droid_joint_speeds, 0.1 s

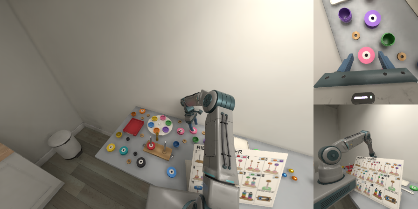R joints 9 59 20 78 -42 69 -33, 622 -51 60, -23 -39 -89, -88 48 1, 70. Torso joints 609. Base. Camera 8 162 780, 75 10 -65, 13 -99 0

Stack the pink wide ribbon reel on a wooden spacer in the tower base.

[0.00, 0.00, 0.00, 0.00, 0.00, 0.00, 0.00, 0.36, 0.000, 0.000, 0.000, 0.00]
